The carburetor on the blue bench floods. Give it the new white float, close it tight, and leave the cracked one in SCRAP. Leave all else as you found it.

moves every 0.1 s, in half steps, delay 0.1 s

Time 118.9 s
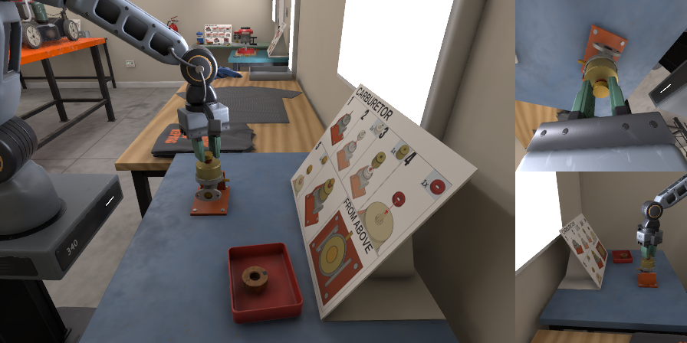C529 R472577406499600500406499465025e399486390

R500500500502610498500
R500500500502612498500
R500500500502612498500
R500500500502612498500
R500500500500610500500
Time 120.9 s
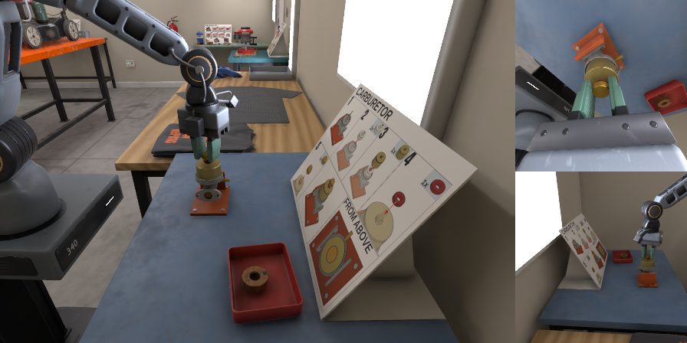C529 R472577406500600500584500446025e399486390

R500500500500586500500
R500498500500544500500
hold
hold
hold
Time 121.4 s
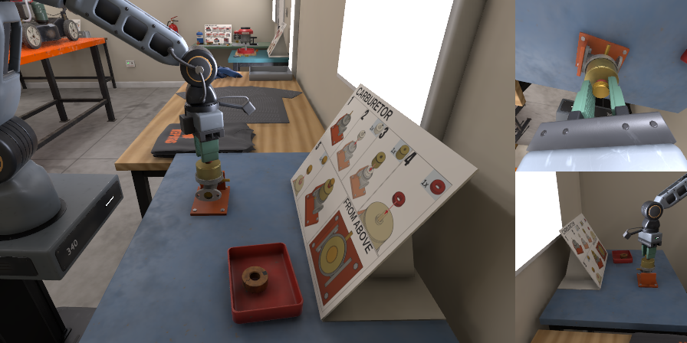C529 R472577406500600500549500413025e399486390

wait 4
R500496500500500500510
R500496500500500500509
hold
hold
hold
R500502500
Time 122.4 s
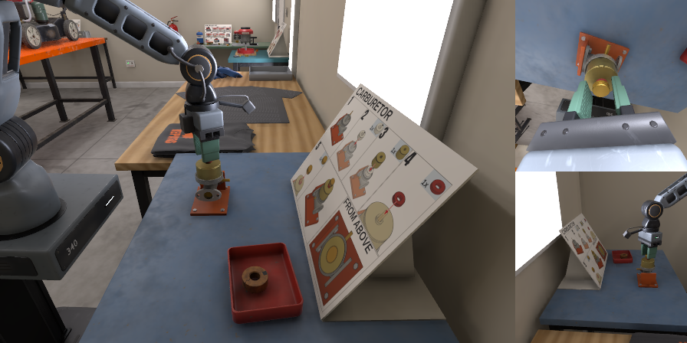C529 R472576406500600500549500413034e399486390

R500502500500476500500
R500500500500432500500
R500500500500400500500
R500500500498390500500
R500500500498388500500
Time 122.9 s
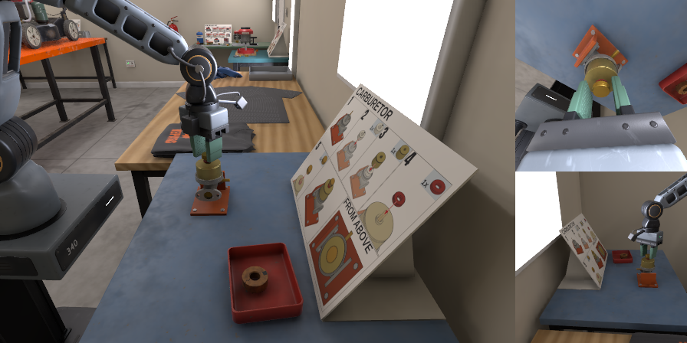C529 R472576406500600500590500457034e399486390

R500500500498388500500
R500500500500388500500
R500500500500388500500
R500500500498388500500
R500500500498388500500
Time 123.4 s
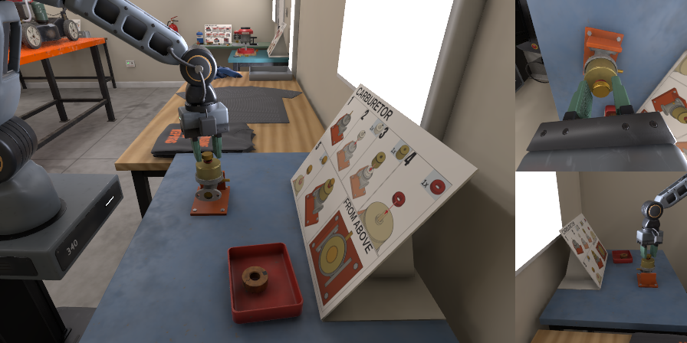C529 R472576406500600500583500555034e399486390

R500500500498388500500
R500500498498388502500
R500500498498388502500
R500500500500388500500
R500500500500388500500
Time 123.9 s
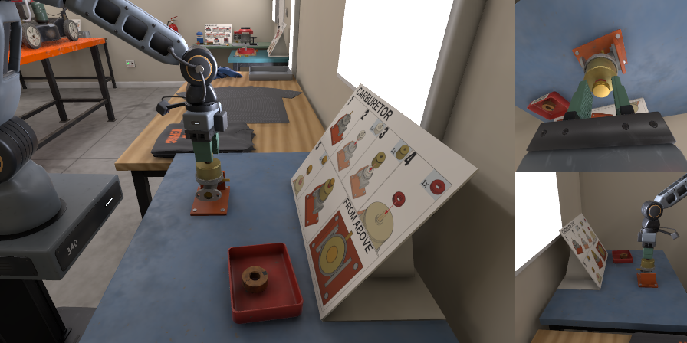C529 R472577406500600500496500600034e399486390

R500498500498388500500
R500500500498412500500
R500500500500456500500
hold
hold
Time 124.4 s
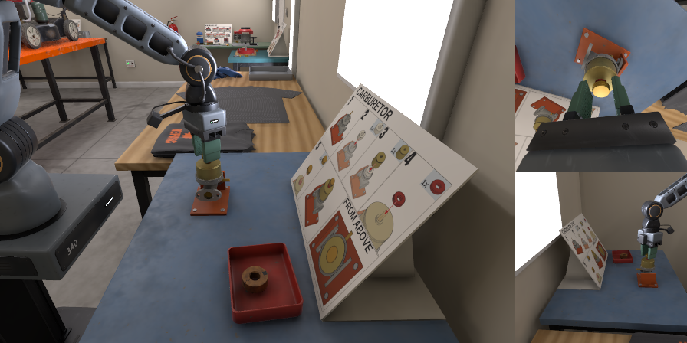C529 R472576406500600500440500580034e399486390

R500500500500500500466
hold
hold
hold
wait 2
R500500500500522500500
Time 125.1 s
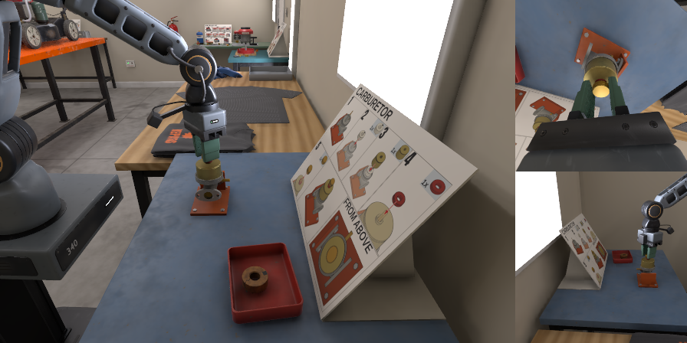C529 R472576406500600500440500580025e399486390

R500500500500562500500
R500500500500590500500
R500500500502598500500
R500500500502600500500
R500500500502600500500
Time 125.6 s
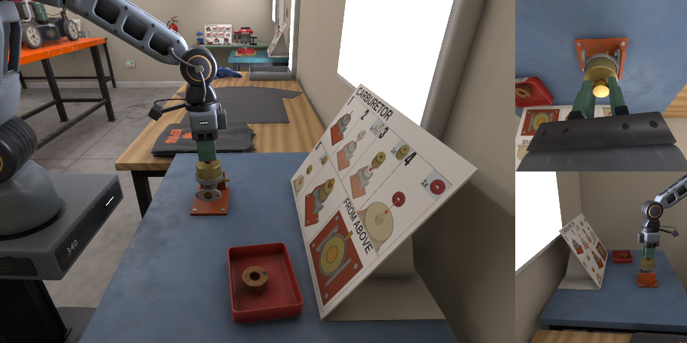C529 R472576406500600500500500600025e399486390

R500500500502600500500
R500500500502600498500
R500500500502600498500
R500500500502600498500
R500500500504600498500
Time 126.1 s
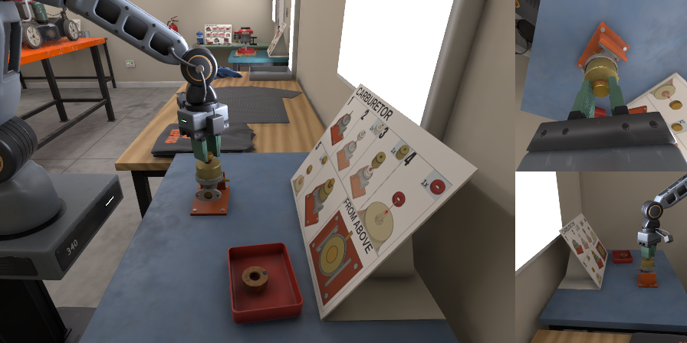C529 R472577406500600499579501561025e399486390

R500500500504600498500
R500500500502594498500
R500500500500584498500
R500500500500572498500
R500500500500564498500
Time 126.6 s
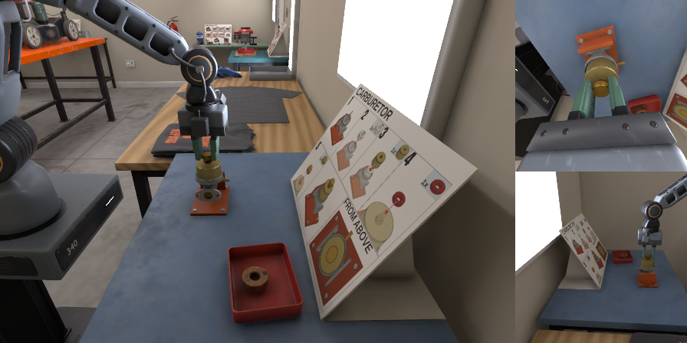C529 R472577406499600500598501482025e399486390

R500500500500556498500
R500500500500552498500
R500500500500546500500
R500500500500540500500
R500500500500530500500
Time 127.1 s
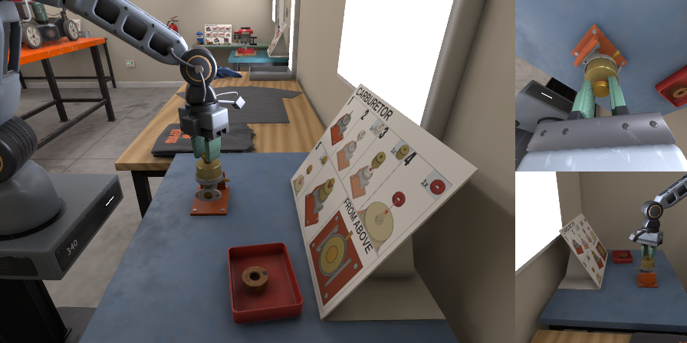C529 R472577406500600500580500440025e399486390

hold
hold
hold
hold
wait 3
R500502500502514500500
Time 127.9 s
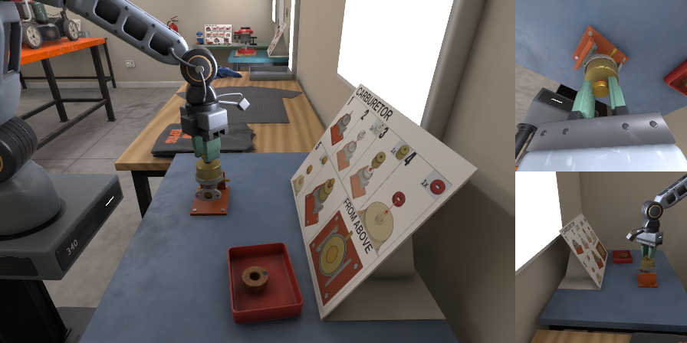C529 R472577406500600500574500433025e399486390

R500502500502526500500
R500502500500530500500
R500502500500530500500
R500500500500528500500
R500500500500526500500
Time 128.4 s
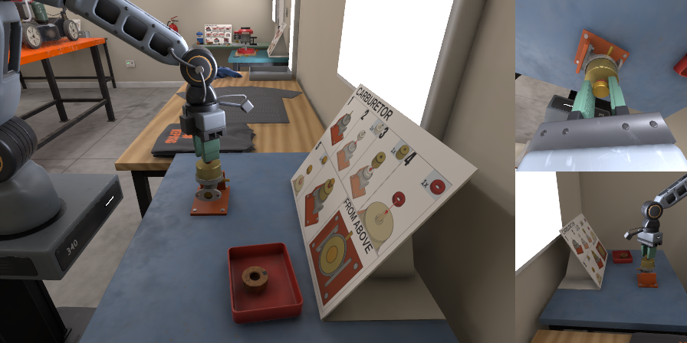C529 R472577406500600500557500418025e399486390

R500500500500518500500
hold
hold
R500500500500502500515
hold
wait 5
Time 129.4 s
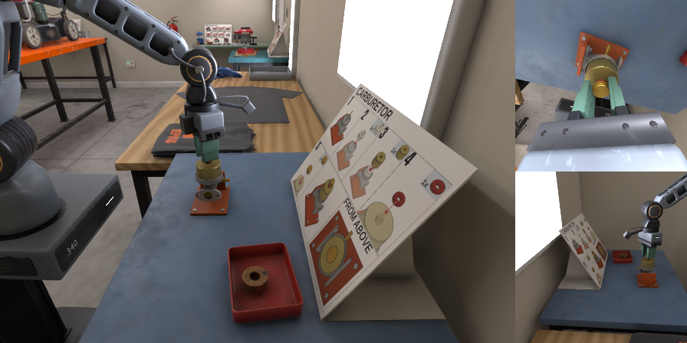C529 R472577406500600500551500414025e399486390

hold
hold
hold
hold
R500492500
R498484500502500498540
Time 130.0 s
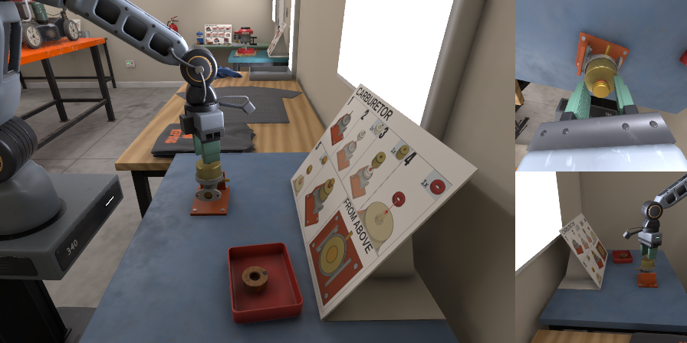C529 R472577406500600500550500413040e399486390

R494472500506496498500
R490464499514494497500
R486460501525490492500
R480458501533486486500
R476460500535484480500
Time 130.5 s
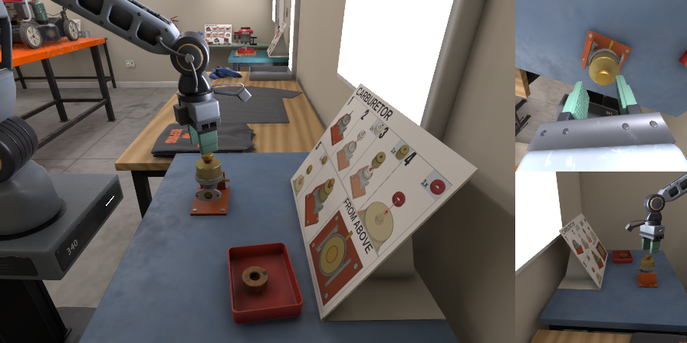C529 R470568406504599514555509417054e390483387

R472462500538486475500
R472464500536488468500
R474464498531488462500
R474464498525490458500
R474464498521492457500
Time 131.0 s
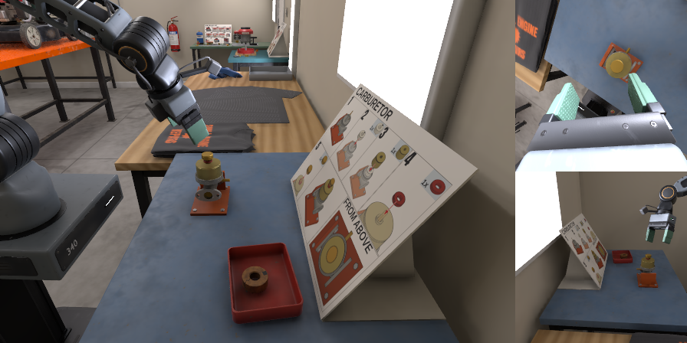C529 R463558406527585545569516429080e369481385

R478468496515496459500
R484474497508498464500
R488480499504500474500
R492488499503500484500
hold
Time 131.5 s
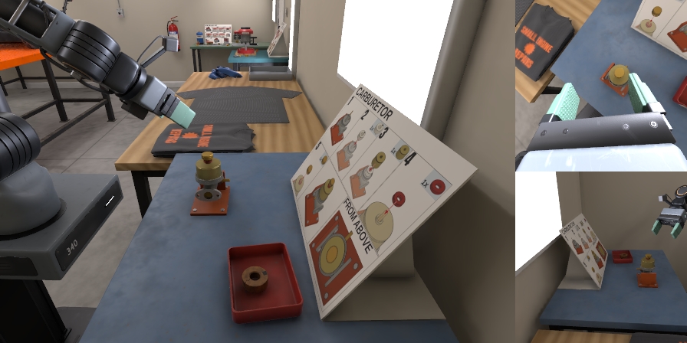C529 R458551405550568554573501432080e355484387

hold
R500500500
hold
hold
hold
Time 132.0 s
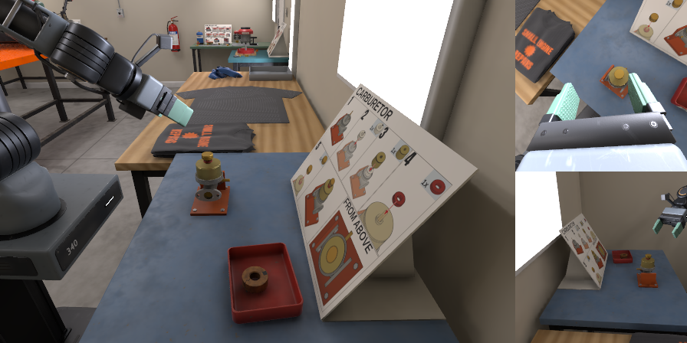C529 R458551405551567554573500432080e355484387

hold
hold
hold
hold
hold
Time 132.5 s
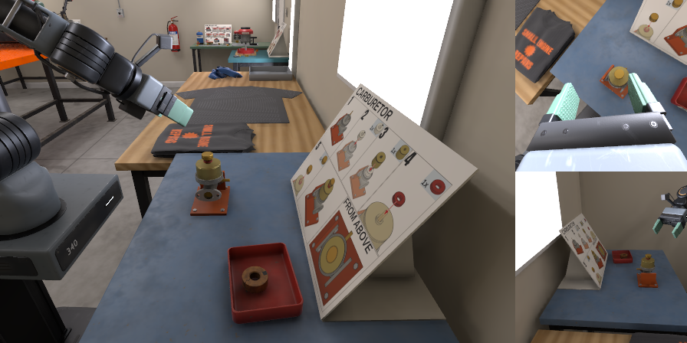C529 R458551405551567554573500432080e355484387

done
